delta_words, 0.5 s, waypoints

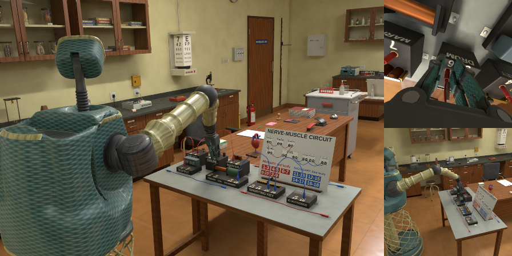R 125 703 2085, 17 96 23, -80 -1 60, 22. Base. Camera 817, -1 24 97, 100 4 0

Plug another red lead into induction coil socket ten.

R left 26 up 149 near 42 tipnear 10 cw 20 tipleft 11 B500500500
